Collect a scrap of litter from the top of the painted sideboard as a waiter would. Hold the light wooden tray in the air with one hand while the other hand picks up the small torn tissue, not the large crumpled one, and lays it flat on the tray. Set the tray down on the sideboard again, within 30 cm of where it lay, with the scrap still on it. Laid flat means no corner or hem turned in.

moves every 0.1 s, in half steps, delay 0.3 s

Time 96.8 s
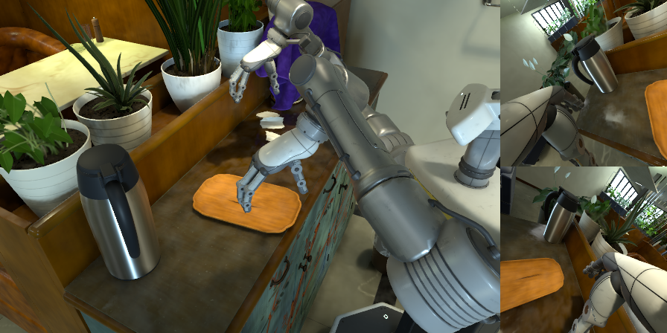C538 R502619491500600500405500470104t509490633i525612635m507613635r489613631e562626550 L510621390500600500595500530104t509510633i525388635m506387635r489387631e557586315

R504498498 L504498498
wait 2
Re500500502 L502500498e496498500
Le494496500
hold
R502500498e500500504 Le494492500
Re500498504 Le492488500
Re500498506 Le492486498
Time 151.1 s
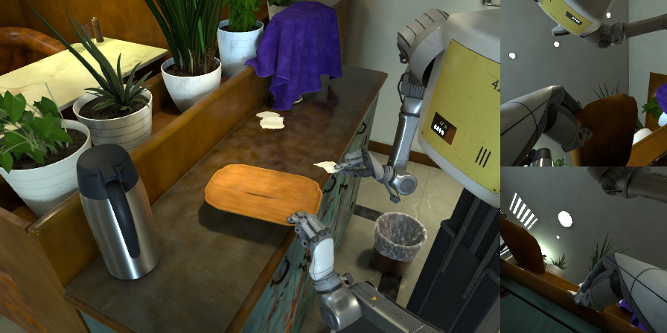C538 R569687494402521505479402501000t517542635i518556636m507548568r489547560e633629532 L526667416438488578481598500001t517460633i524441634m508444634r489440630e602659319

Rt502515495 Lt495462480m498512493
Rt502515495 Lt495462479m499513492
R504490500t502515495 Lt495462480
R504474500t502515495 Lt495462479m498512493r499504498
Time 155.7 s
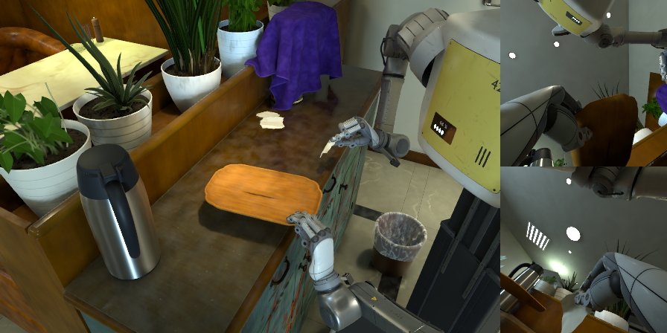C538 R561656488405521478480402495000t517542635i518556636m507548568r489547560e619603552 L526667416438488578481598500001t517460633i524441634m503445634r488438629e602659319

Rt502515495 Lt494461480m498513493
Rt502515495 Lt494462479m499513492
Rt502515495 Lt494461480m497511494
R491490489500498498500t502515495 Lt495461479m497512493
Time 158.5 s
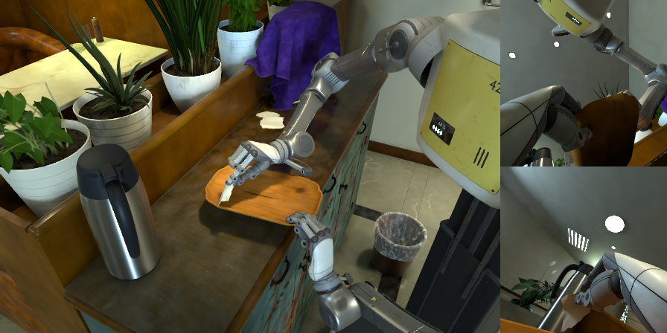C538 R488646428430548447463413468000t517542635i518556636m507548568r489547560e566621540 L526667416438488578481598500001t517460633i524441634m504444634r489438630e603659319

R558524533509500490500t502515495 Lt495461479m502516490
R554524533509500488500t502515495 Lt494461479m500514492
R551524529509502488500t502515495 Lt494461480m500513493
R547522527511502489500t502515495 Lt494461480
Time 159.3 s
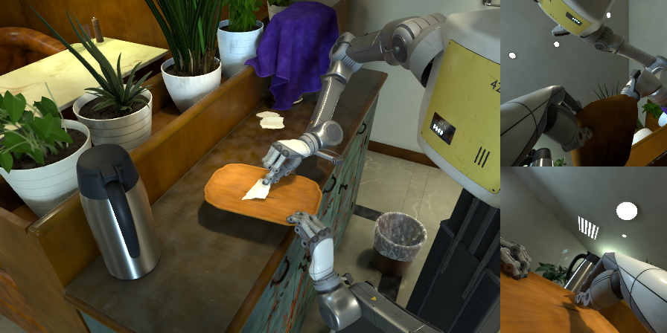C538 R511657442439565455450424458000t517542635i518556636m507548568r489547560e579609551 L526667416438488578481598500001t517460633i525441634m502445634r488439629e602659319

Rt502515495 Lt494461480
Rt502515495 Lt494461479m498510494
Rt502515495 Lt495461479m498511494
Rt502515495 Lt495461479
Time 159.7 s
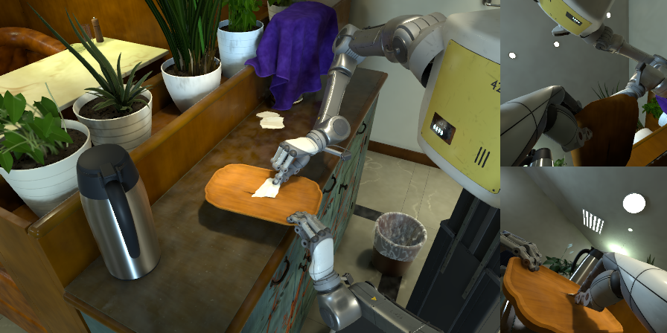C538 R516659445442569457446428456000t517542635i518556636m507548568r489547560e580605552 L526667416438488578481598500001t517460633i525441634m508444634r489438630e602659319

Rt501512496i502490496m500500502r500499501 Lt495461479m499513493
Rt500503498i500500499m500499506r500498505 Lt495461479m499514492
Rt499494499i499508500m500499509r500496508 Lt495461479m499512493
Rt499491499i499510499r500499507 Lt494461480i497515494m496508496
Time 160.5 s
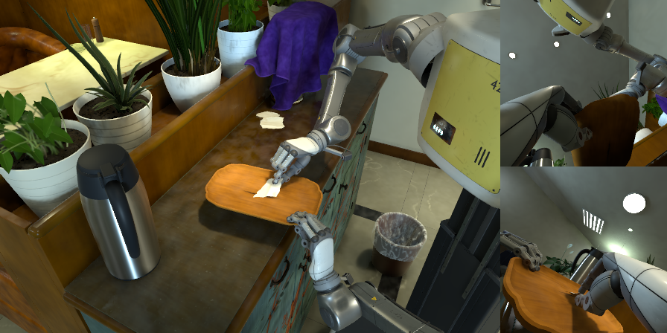C538 R516659445442569457446428456003t516537634i517564635m507547577r489544568e580605552 L526667416438488578481598500001t517460633i524441635m508444635r489438630e603659319

R512494505m500500502 Lt495461479m498512493
R521490513 Lt494461479i497514494m496509495
R527484517 Lt494461479m497510494
R529480518 Lt495461479m498513492
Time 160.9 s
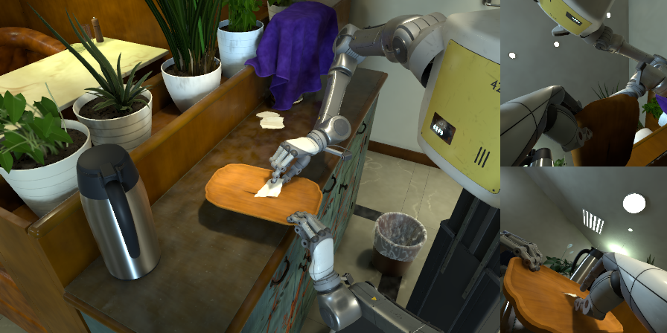C538 R516659445442569457446428456007t516534634i517567635m507547579r489543571e580604552 L526667416438488578481598500001t517460633i526442634m509444634r489437630e603659319

R529466518 Lt495461479m499514492
R531452520 Lt495461479m500515491
R535446522 Lt495461479m503517489
R539448524 Lt495461479m501516491
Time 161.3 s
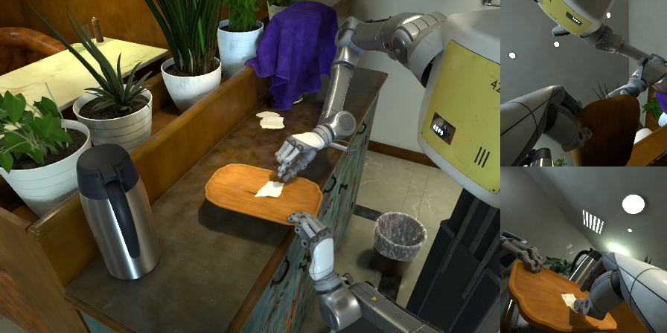C538 R521656449442569457446428456007t516534634i517567635m507547580r489543571e582596555 L526667416438488578481598500001t517460633i525441634m503444634r489438630e603659319

R535456522 Lt494461479m499512493
R525468517 Lt494461479
R516482509 Lt495461479m499512493
Lt495461479m500514492
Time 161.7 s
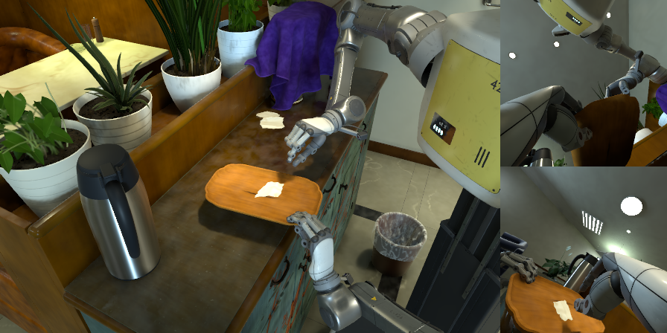C538 R528645454442570457446428456007t516534634i517567635m507547580r489543571e581580558 L526667416438488578481598500001t517460633i525441634m507444634r489438630e602659319

Lt495461479m499513493
Lt495461479
Lt495461479m502516490
Lt495461479m501515491
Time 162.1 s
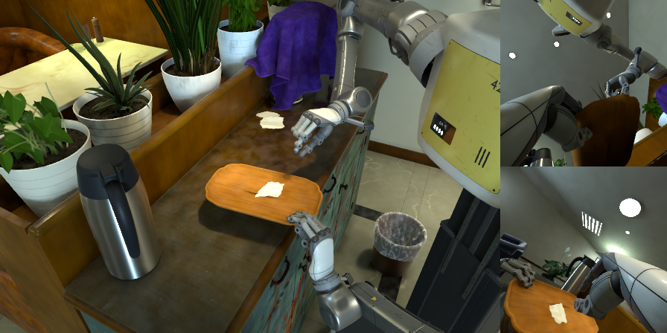C538 R531642456442569457446428456007t516534634i517567635m507547580r489543571e580576558 L526667416438488578481598500001t517460633i525441634m504444634r489438630e602659319

L504500498t495461479m500514492
L514514501t495461479
L524530501502500500500t495461479m499513493
L530544502502500498500t494461480m497510495
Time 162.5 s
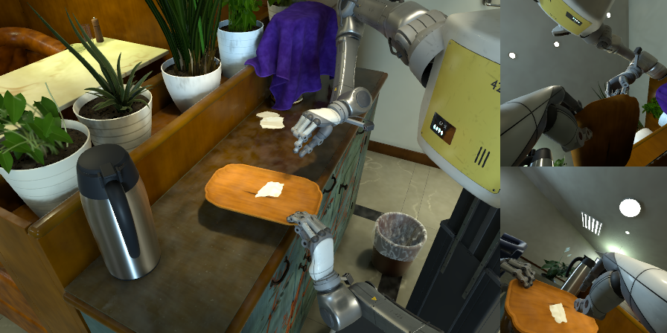C538 R531642456442569457446428456007t516534634i517567635m507547580r489543571e581576558 L526667416438488578481598500001t517460633i525441634m506444634r489438630e603659319

L530548502t495461479m499513493
L522546503502500500500t495461479i497515493m502517489
L514542503t495461479m501515491
L506534500t495461479i496515494m500514492
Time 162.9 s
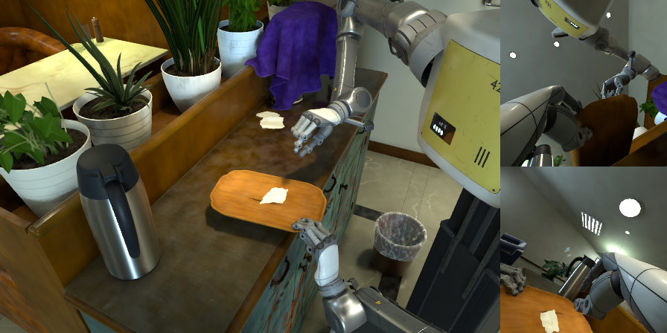C538 R531642456442569457446428456007t516534634i517567635m507547580r489543571e580576558 L531676416438488578482598500001t517460633i525441634m504444635r489438630e605661322

L502522500t494461479i496514494m499512493
L502514498t494461479m499513493
R504498498 L504512498t495461479i498516493
Lt495461479m500514492
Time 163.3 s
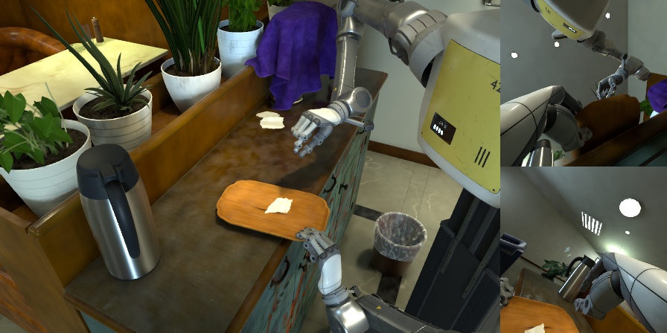C538 R531642456442569457446428456007t516534634i517567635m507547580r489543571e580576558 L533684416438489578482598500001t517460633i524441634m506444634r489438630e605663328

L502500500t495461479m502517489
Lt495461479i496515494
Lt495461479m501515491
L502500498500500500500t496470487i496511496m499510495r500503499
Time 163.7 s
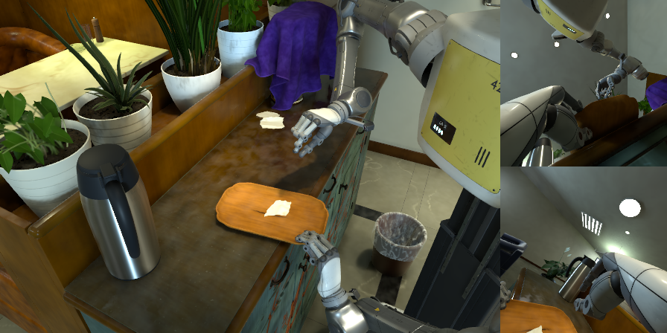C538 R531642456442569457446428456007t516534634i517567635m507547580r489543571e581576558 L533685416438488578482598500001t517460633i527441634m504444634r489438630e605663329

Lt497489496i499504498m499504498r500501500
Lt500501500i501500500m501500500r500499500
Li501500500
L504498498500502500500t500501500i501500500m500500499r500499500
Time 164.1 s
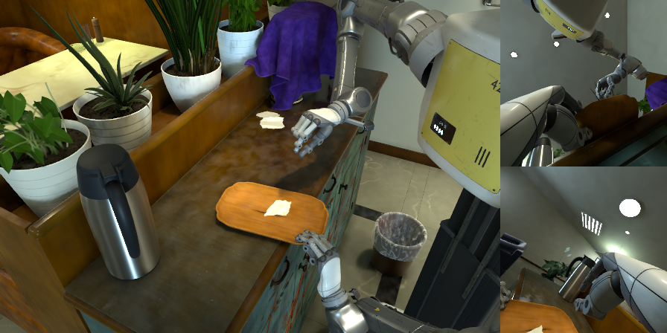C538 R531642456442569457446428456007t516534634i517567635m507547580r489543571e581576558 L533686416438489578483599500002t517460633i525441635m506444635r489438630e605663329

Li500500499m499500499r500499500
L502500498500500500500t500502499i500498499m499497499r500497500
Lt499506500i500493500m500491500r500493500
Lt498510501i499488500m500486500r500489501
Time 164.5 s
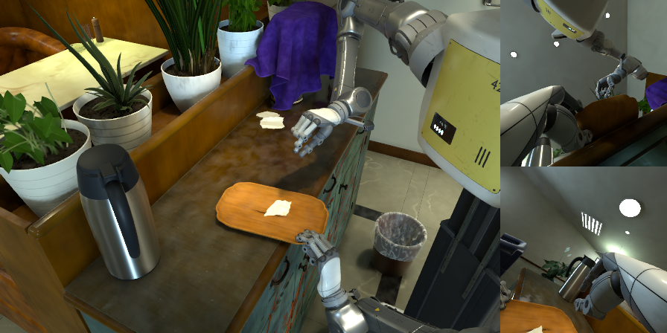C538 R531642456442569457446428456007t516534634i517567635m507547580r489543571e581576558 L533685416438489578483599500006t516462633i527439635m506442635r489436630e605663328

Lt498511501i498485500m500485500r500487501
Lt498509501i498490501m500489501r500489501
Lt499505500
Lr500498500
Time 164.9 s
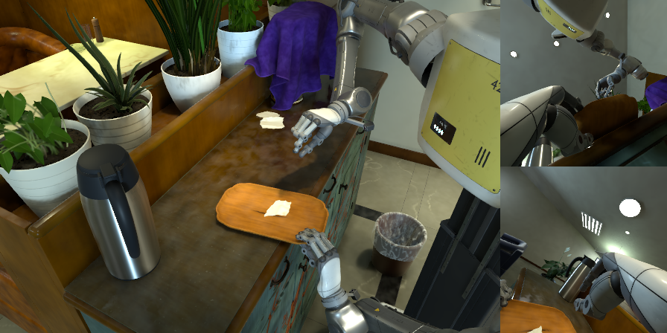C538 R531642456442569457446428456007t516534634i517567635m507547580r489543571e581576558 L533686416438489578483599500028t515471634i526427635m506428635r489425631e605663329

Lr500501500
L506498496r500503500
L517498485
L530498468e516496467
L539496448e525492449
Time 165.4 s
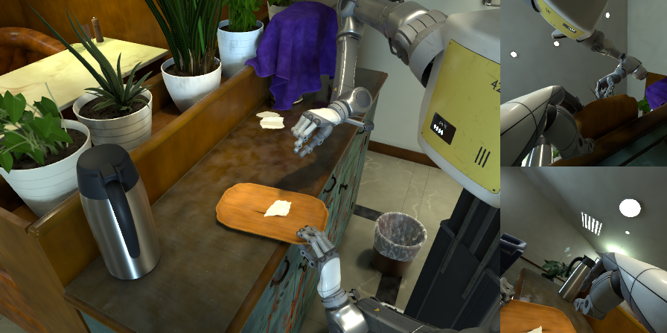C538 R531642456442569457446428456007t516534634i517567635m507547580r489543571e581576558 L533686416438489578483599500038t514476634i525422636m506423636r489419631e605663328

R506500496 L540498432e529488444
R515512483500504500500 L525498417e521486443
R526524469500508500500 L507498408e509482446
R541538452500512500500 L493498411e499482454
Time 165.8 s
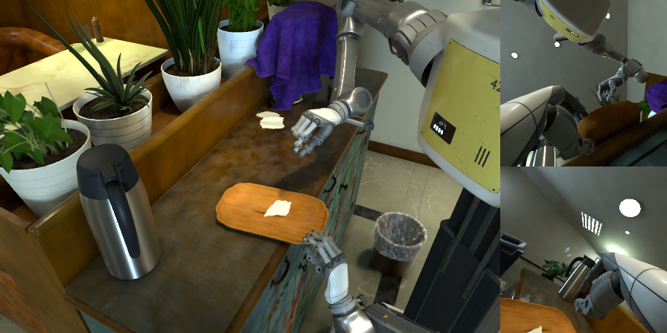C538 R531642456442569457446428456007t516534634i517567635m507547580r489543571e581576558 L539685408438490578483599500038t514476634i525422636m506423636r489422631e610661319

R551548441500516498500 L488498423e494484466
R556556431498516498500 L489498443e493488478
R558558427498516498500 L494498460e495492486
R560558425498518498500 L499500478
